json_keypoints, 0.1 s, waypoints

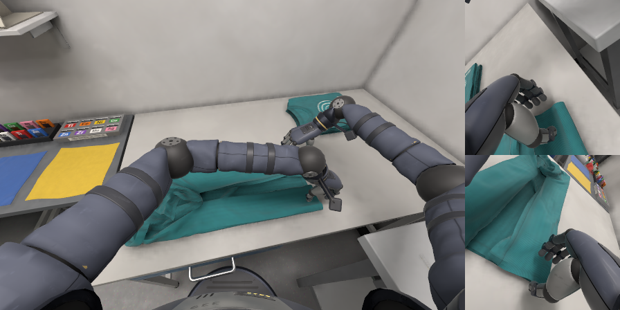R 561 -248 869, -1 1 -100, -16 99 1, 45, tips 15 17 124, 21 77 125, 4 77 125, -13 78 122, -28 80 110. L 378 -279 872, 0 2 -100, -21 98 2, 47, tips 15 -16 124, 21 -78 125, 4 -78 125, -12 -78 122, -27 -81 109. Base. Head 0 50. Camera 127 0 1383, 64 0 -77, 0 -100 0
{"right": {"points": [562.4, -249.6, 989.4, 566.5, -280.3, 869.0, 556.3, -215.7, 869.9], "thumb": [14.6, 16.6, 124.1], "index": [21.0, 77.0, 124.7], "middle": [4.1, 77.2, 125.0], "ring": [-12.6, 78.0, 121.6], "little": [-27.8, 79.6, 109.6]}, "left": {"points": [378.8, -281.2, 991.8, 371.2, -246.5, 872.5, 385.4, -311.5, 871.3], "thumb": [15.1, -16.1, 124.2], "index": [21.3, -77.7, 125.3], "middle": [3.9, -77.7, 125.3], "ring": [-12.4, -78.4, 121.9], "little": [-27.2, -80.6, 109.1]}, "base": [0.0, 0.0, 0.000], "head": [-0.001, 0.873]}

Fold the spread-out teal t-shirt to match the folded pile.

{"right": {"points": [564.0, -250.3, 975.1, 569.3, -280.2, 854.4, 557.1, -215.7, 855.8], "thumb": [14.8, 17.2, 124.1], "index": [21.0, 76.4, 124.7], "middle": [4.2, 75.8, 124.7], "ring": [-12.6, 77.7, 121.6], "little": [-27.8, 79.8, 109.5]}, "left": {"points": [380.5, -286.8, 976.2, 374.2, -252.0, 856.8, 386.5, -317.6, 855.7], "thumb": [15.2, -16.0, 124.2], "index": [21.3, -77.5, 125.0], "middle": [3.9, -77.5, 125.3], "ring": [-12.4, -78.2, 121.8], "little": [-27.3, -81.6, 109.2]}, "head": [-0.001, 0.882]}
